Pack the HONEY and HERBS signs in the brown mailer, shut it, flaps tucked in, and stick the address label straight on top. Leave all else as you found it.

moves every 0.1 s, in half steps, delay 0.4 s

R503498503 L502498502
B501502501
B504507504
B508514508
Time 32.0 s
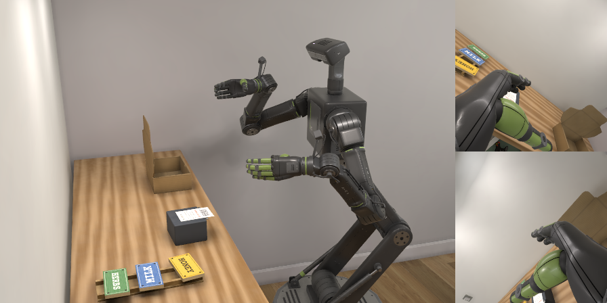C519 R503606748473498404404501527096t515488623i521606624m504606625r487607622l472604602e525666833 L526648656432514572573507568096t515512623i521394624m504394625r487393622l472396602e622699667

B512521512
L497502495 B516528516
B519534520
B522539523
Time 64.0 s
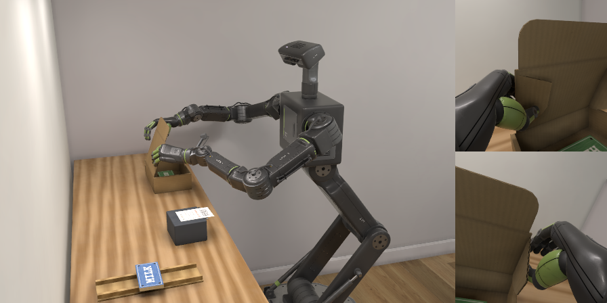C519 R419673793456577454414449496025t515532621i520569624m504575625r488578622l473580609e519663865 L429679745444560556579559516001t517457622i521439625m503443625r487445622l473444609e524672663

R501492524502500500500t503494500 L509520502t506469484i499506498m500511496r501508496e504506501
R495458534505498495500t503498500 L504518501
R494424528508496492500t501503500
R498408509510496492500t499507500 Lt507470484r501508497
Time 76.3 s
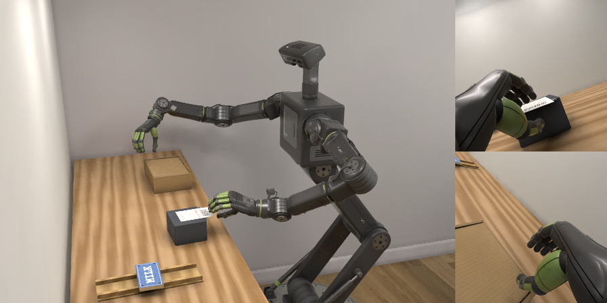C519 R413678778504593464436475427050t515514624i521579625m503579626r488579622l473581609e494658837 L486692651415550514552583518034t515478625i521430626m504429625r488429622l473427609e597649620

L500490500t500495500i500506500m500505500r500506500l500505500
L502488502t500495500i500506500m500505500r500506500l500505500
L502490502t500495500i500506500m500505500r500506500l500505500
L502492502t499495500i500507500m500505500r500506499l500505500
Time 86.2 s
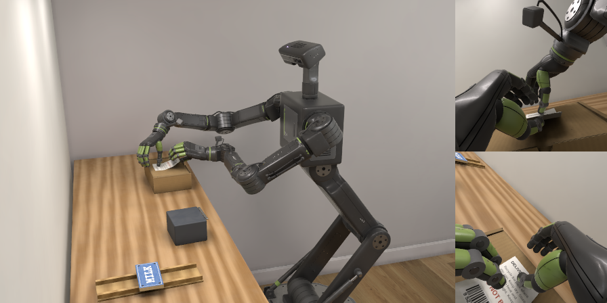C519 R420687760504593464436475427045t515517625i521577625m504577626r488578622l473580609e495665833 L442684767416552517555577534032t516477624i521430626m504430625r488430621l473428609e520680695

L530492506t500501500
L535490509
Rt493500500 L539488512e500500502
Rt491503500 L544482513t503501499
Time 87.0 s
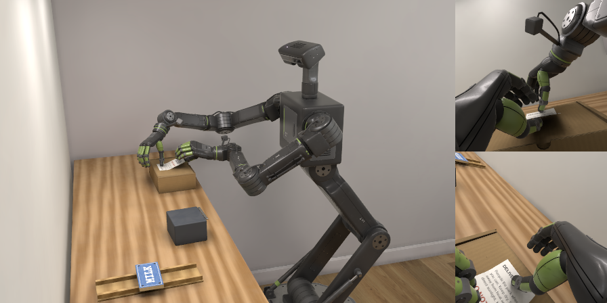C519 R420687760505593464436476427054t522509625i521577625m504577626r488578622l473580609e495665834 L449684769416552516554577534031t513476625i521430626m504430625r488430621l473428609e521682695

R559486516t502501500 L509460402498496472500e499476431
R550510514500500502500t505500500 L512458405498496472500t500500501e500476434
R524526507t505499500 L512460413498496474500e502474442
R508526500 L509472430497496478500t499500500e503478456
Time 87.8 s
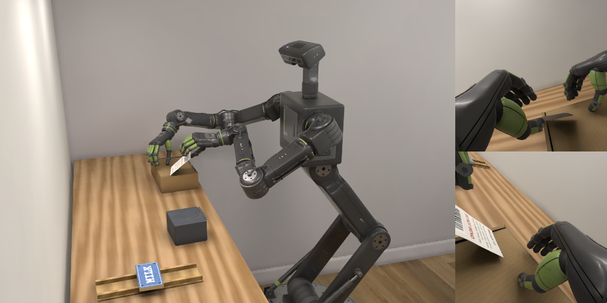C519 R429687763503593464436474428045t514517624i521577625m504577626r488578622l473580609e500666843 L457670741436576513574557536033t517479625i521431626m504430625r488430621l473428609e521676675

R559486518
R550510514 L506496501
R522526505
R504526499
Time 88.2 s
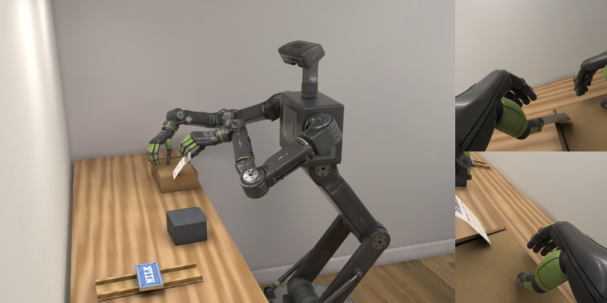C519 R430685763503594465436475427046t515517624i521577625m504577626r488578622l473580609e500665843 L457669737440579512577553536032t515478625i521431626m504430625r488430621l473428609e521673671

R501512496
R503494495t499500500
R502474498
R499446513t499500500 Lt500500499
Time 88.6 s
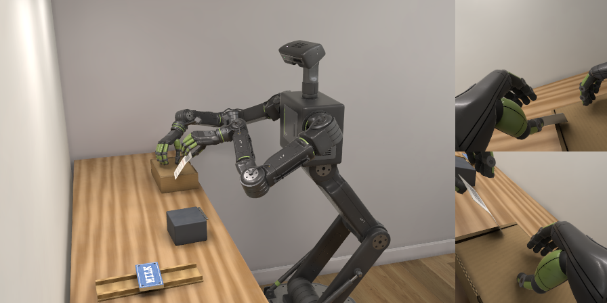C519 R438688766503593464436474428046t516516624i521577625m504577626r488578622l473580609e506666851 L458668737440579511576553536032t515478625i521431626m504430625r488430621l473428609e521673671

R496428529
R496430548
R492442559
R493460551
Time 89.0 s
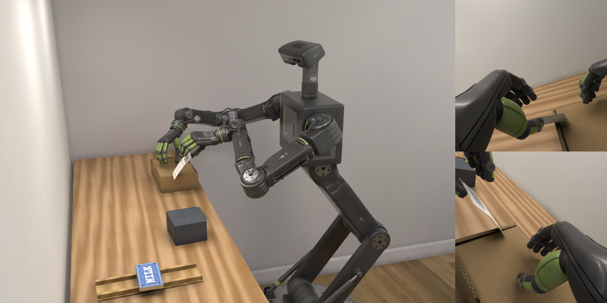C519 R438685766504594465436475427046t515516624i521577625m504577626r488578622l473580609e505666850 L457669737440579511577553536032t515478625i521431626m504430625r488430621l473428609e521673671

R495472534 Lt500500501
R499484515
R500492502
Lt500499500
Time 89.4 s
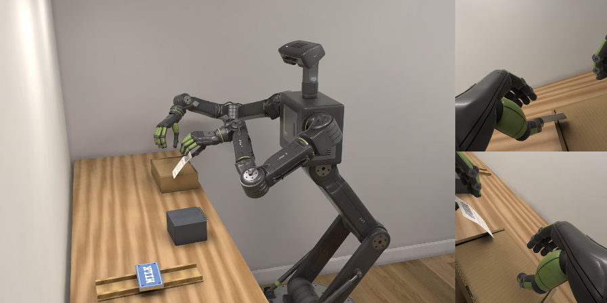C519 R436671778503593465436475427046t515516624i521577625m504577626r488578622l473580609e506660854 L458668737440579511576553536032t515478624i521431626m504430625r488430621l473428609e521673671

hold
hold
hold
hold
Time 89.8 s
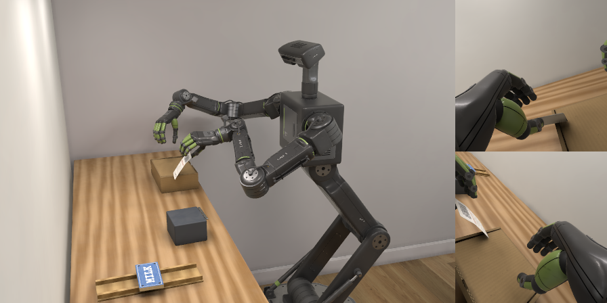C519 R435669781503593465436475427046t515516624i521577625m504577626r488578622l473580609e506658855 L458668737440579511576553536032t515478625i521431626m504430625r488430621l473428609e521673671

hold
R485508497 L502488500
R466520495 L499482504
R454528494 L490486519500498500500
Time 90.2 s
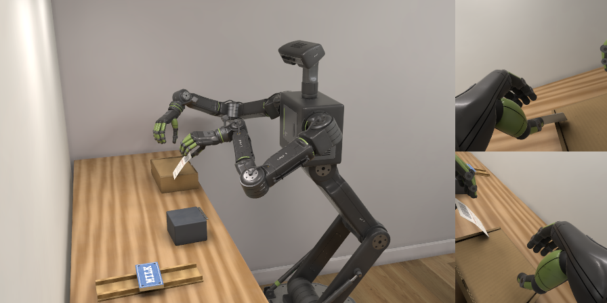C519 R435669781503593465436475427046t515516624i521577625m504577626r488578622l473580609e506658855 L458668737440579511576553536032t515477624i521431626m504430625r488430621l473428609e521673671

R450530495500500500500 L483494533500496500500
R454526496 L479498544498494502500
R465518498 L476498550498494502500t500501500
R483508498500502500500 L476498550500494502500e482488557
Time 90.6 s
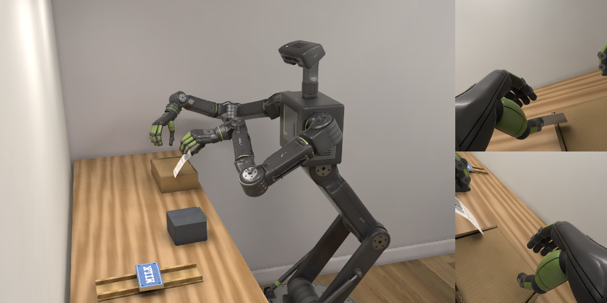C519 R430672780504593465436475427046t515516624i521577625m504577626r488578622l473580609e504659852 L457666738440579511576553537032t515477624i521431626m504430625r488430621l473428609e520672672

L476498550500494502500e479472552
L476498550498494502500e475454546
L476498550498494502500e475446546
L477500546500494500500e481452545
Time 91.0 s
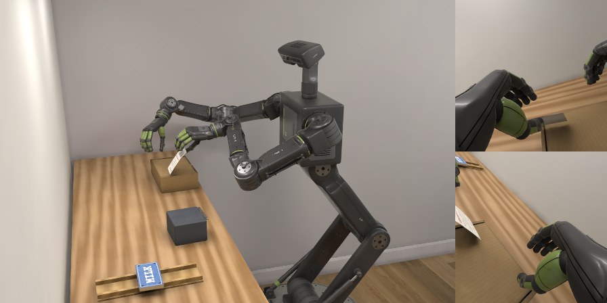C519 R420678780504593464436475427046t515516624i521577625m504577626r488578622l473580609e499660845 L451666748439579508574554539032t515478624i521431626m504430625r488430621l473428609e517671683

L480500541500494500500e488458546
L486498532e493470534
L491496523500498502500e496480528
L496498509e498490517
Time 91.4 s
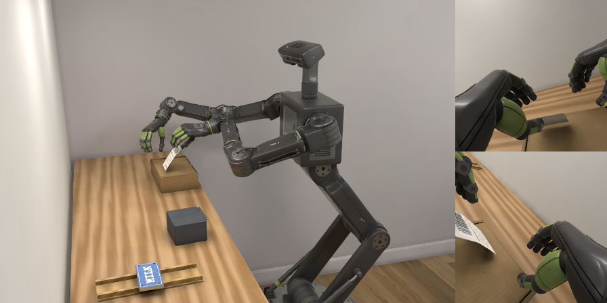C519 R420678780504593464435475428046t515516624i521577625m504577626r488578622l473580609e499660844 L445667759437578504572555542033t515478624i521431626m504430625r488430621l473428609e511662694

Lt500499500
hold
hold
hold
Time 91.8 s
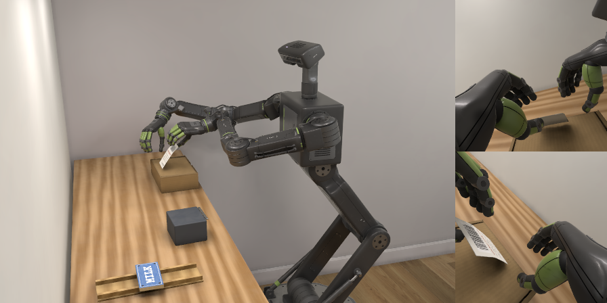C519 R420678780504593464435475428046t515516624i521577625m504577626r488578622l473580609e499660844 L441667766437577502570556545033t515478624i521431626m504430625r488430621l473428609e509655702

hold
R499496494500494500500 L502504498
R498496490500490500500 L502510498e498492500
R501498485498488502500 L506514499498500502500t500501500e498490500
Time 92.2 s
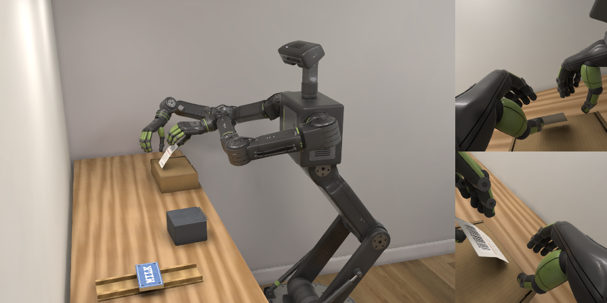C519 R420678780504593464435475428046t515516624i521577625m504577626r488578622l473580609e499660844 L441667766437577502570556545032t515477624i521431626m504430625r488430621l473428609e509655702

R507500484498486502500 L513514501497500505500e499496504
R512502479500484500500 L521516504497500507500e501506504
R515502474500484500500 L526520505498500509500
R517506464498484500500 L526524505498500509500
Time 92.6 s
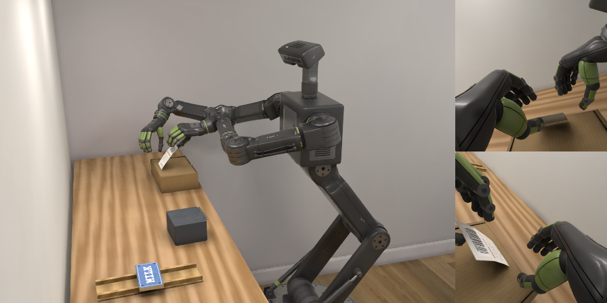C519 R420677778506593464439475425046t515516624i521577625m504577626r488578622l473580609e497660842 L441668766437577502570556545032t515477624i521431626m504430625r488430621l473428609e509654702

R519508455498486500500 L524528505498500509500e508530510
R520514451500488502500 L521530504498500509500
R520518451500490502500 L517530504498500509500
R519520457500494500500 L513526501499500506500
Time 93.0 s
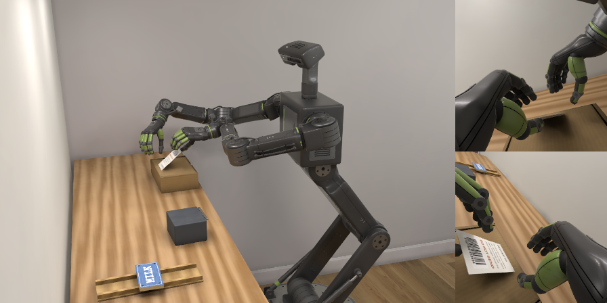C519 R422679774509593464449474418046t515516624i521577625m504577626r488578622l473580609e495660838 L445673767432574500567561543033t515478624i521431626m504430625r488430621l473428609e509655702

R517522467e501510494 L510522500499500504500e509524504
R512522479 L506512499t500499500
R508522492 L504502499
R505518497
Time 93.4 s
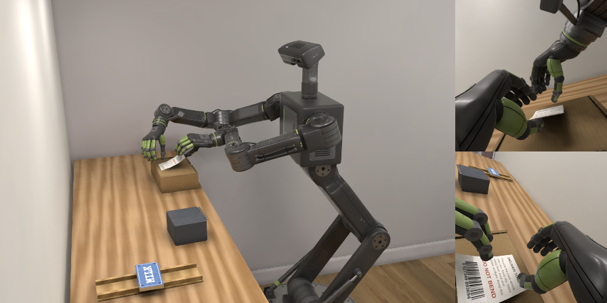C519 R426683763512593465456473414046t515516624i521577625m504577626r488578622l473580609e494663833 L449680768428569499563566542033t515478624i521431626m504430625r488430621l473428609e511661703

R504514499
R503514497
Rt500498501 Lt500501500
hold
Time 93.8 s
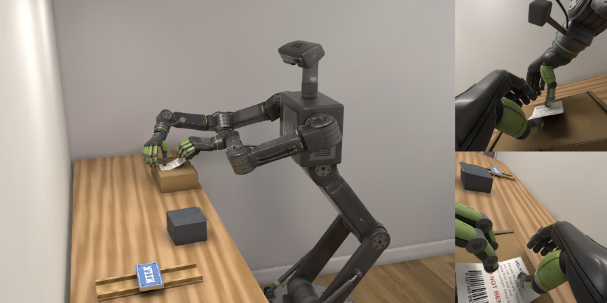C519 R428687760512593465457473414046t515517624i521577625m504577626r488578622l473580609e495665833 L449682768427568499562567542032t515477624i521431626m504430625r488430621l473428609e512664703

hold
Rt499497501
hold
Rt499496500 L500498498
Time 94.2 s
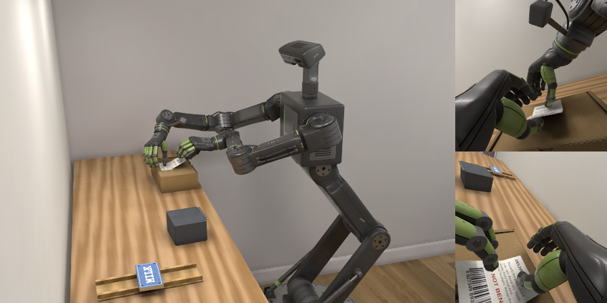C519 R428687760512593465456473414044t516518624i521577625m504577626r488578622l473580609e495665833 L450682768427568499562567542032t515477624i521431626m504430625r488430621l473428609e512664703

hold
Rt498496500
Rt498496501
Rt498496501
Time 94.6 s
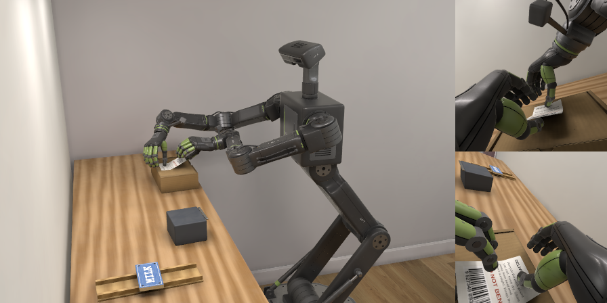C519 R428687760512593465456473414045t516518624i521577625m504577626r488578622l473580609e495665833 L450682768427568499562567542032t515478624i521431626m504430625r488430621l473428609e512664703

hold
Rt498495501
hold
R503512497 L502502498
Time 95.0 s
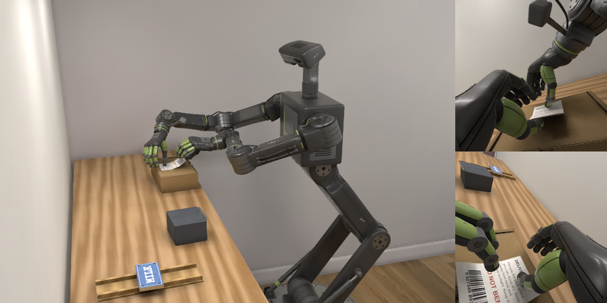C519 R428687760512593465456473414045t515517624i521577625m504577626r488578622l473580609e495665833 L449682768427568499562567542032t515478624i521431626m504430625r488430621l473428609e512664703

R502508500500500500500 L504506499e507516503
R502494500t498495500 L504508499e509524504
R506480501 L502506498e509520502
R526478507 L502504498
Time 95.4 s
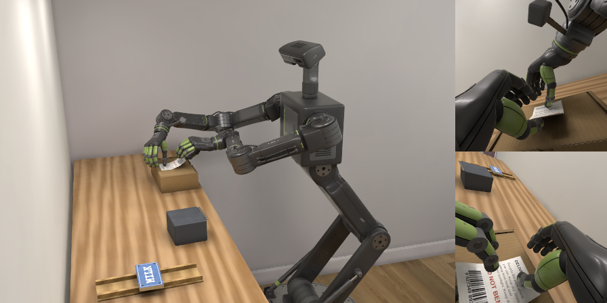C519 R428687760512593465456473414045t515517625i521577625m504577626r488578622l473580609e495665832 L449682768427568499562567542032t515478624i521431626m504430625r488430621l473428609e512664703

R544486513t501502500 L504500499
R537510510t501503500
R517526502
R504528499 Lt501500500
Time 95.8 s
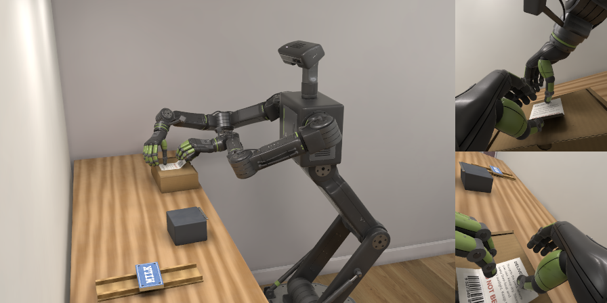C519 R428685760512593466457474414050t514513625i521577625m504577626r488578622l473580609e495664833 L449685768427569499562567542032t515478624i521431626m504430625r488430621l473428609e514668704

R502522498t500501500
L503498497
R503522495t499500500 L506498499
L508498500
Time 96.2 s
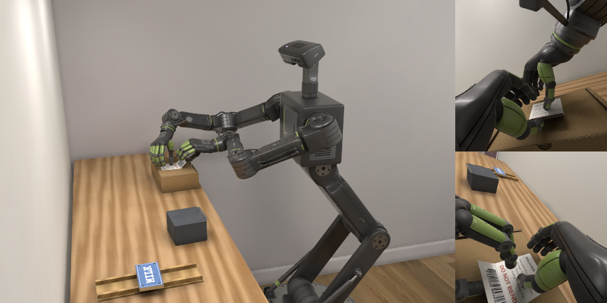C519 R434687762511593465456473414047t515515625i521577625m504577626r488578622l473580609e499667839 L450685768427568499562567541032t515478624i521431626m504430625r488430621l473428609e514669704

Rt498499500 L513498501
Rt497499500 L517496502t500499500
L515498503t499498500e506514507
Rt497499500 L515498503e510520508
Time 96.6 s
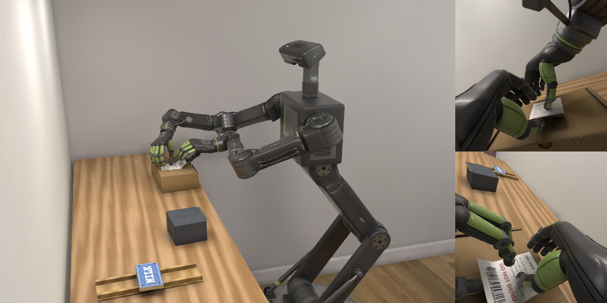C519 R434688763512593466456474414045t517517624i521577625m504577626r488578622l473580609e499667839 L450685768427568499562567542033t515478625i521431626m504430625r488430621l473428609e514669704

L517498502e508516510
Rt496498501 L517496502t500499500
L517496502
L511496502
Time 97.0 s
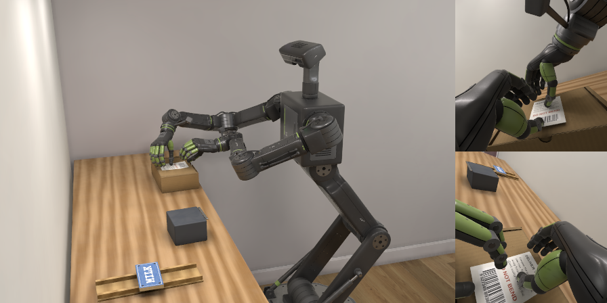C519 R434688763512593466456474414045t516517624i521577625m504577626r488578622l473580609e498667839 L453685769427568499562567541031t515477625i521431626m504430625r488430621l473428609e515670704

hold
Rt496498501
hold
hold
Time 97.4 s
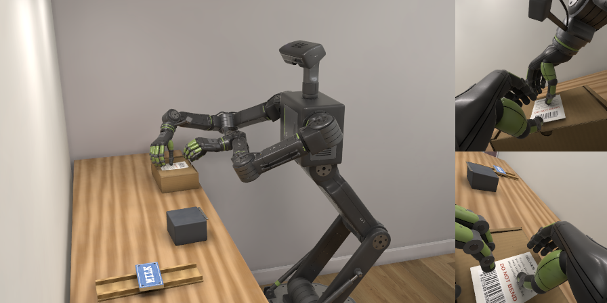C519 R434688763512593466456474414046t516517624i521577625m504577626r488578622l473580609e498667839 L457684770427568499562567541030t515476625i521431626m504430625r488430621l473428609e516673705

hold
R503514497500500500500 L512488481
R502506500t495498500 L524476462
R504490499 L529466438503502495500
R513476501t495496500 L528462422502504489500e496490425
R545474511t499498500 L526460412501504485500e498484416
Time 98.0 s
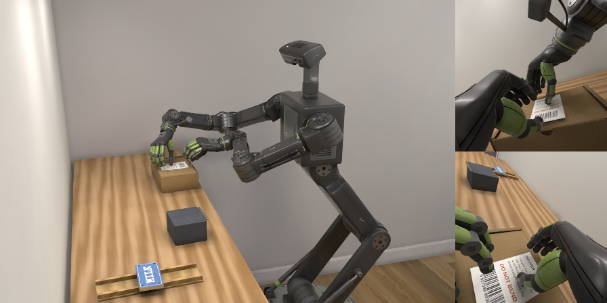C519 R434687763512593466456474414045t515517625i521577625m504577626r488578622l473580609e498667839 L457684770427568499562567541030t515476625i521431626m504430625r488430621l473428609e516673705

R574488521t503501500 L523460411503504485500e506486415
R559512518t504502500 L522462415503504485500e511486418
R526528507 L520468422501504485500e514488425
R506526499 L513478436502502489500e514490444
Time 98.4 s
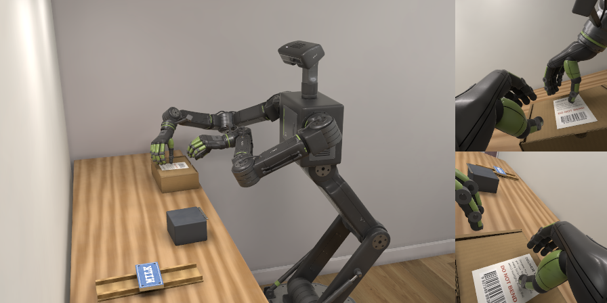C519 R436685763512593466456474414048t511515625i521577625m504577626r488578622l473580609e499666840 L463677756431572501566563541030t515476625i521431626m504430625r488430621l473428609e515672693

R500512498 L507484457503500493500
R502494498 L504490479
R502470500 L501498494500500498500
R495442515
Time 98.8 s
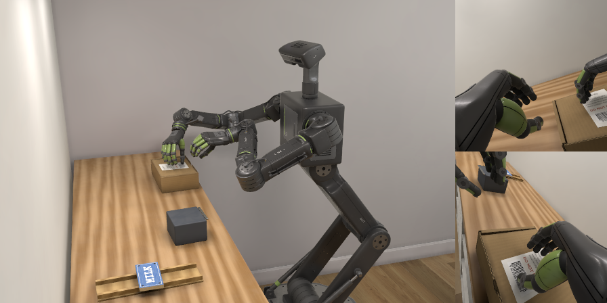C519 R446688766511593465456474414046t515516625i521577625m504577626r488578622l473580609e506669849 L467670738439579505574554540030t515476625i521431626m504430625r488430621l473428609e518669675

R492426537
R488428556e496460519
R486440565
R487456554
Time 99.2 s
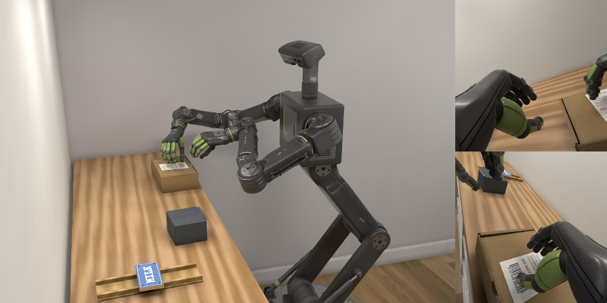C519 R445684767512593466456474414046t515516625i521577625m504577626r488578622l473580609e505668849 L468669734442581505576552540030t515476625i521431626m504430625r488430621l473428609e519668670

R492470537
R496484517
L503498497
hold
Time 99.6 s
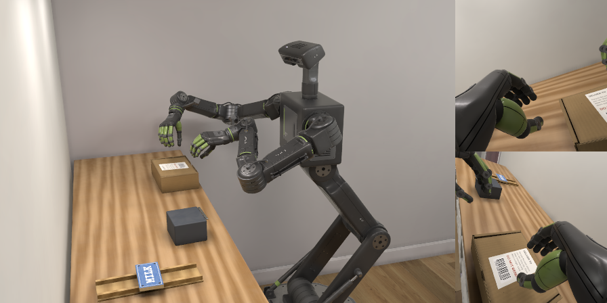C519 R442670780512593466456474414046t515516625i521577625m504577626r488578622l473580609e505660853 L468669735442581505576552540030t515476625i521431626m504430625r488430621l473428609e519668670

hold
hold
hold
hold
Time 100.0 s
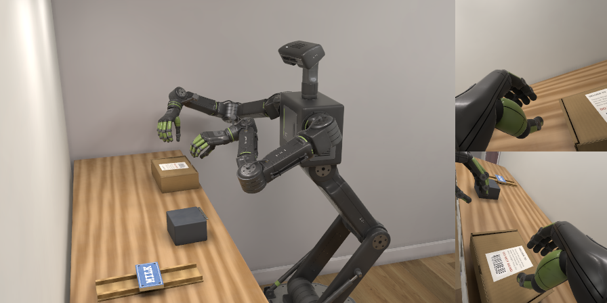C519 R441667783512593466456474414046t515516625i521577625m504577626r488578622l473580609e505658853 L468669734442581505576552540030t515476625i521431626m504430625r488430621l473428609e519668670

L504498499
hold
hold
hold
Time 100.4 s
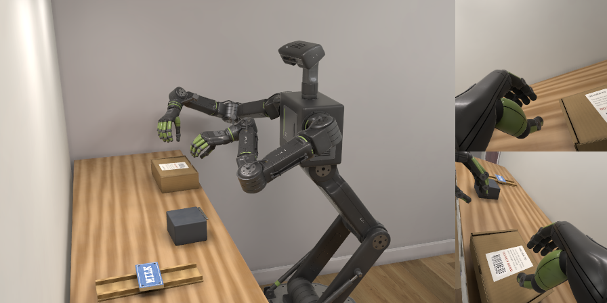C519 R441668783512593466456474414046t515516625i521577625m504577626r488578622l473580609e505658853 L468669735442581505576552540030t515476625i521431626m504430625r488430621l473428609e519668670

hold
hold
hold
hold
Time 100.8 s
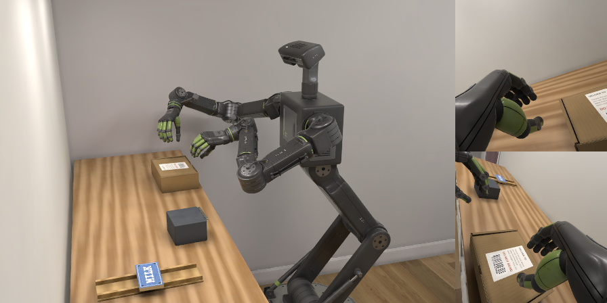C519 R441668783512593466456474414046t515516625i521577625m504577626r488578622l473580609e505658853 L468669735442581505576552540030t515476625i521431626m504430625r488430621l473428609e519668670

done
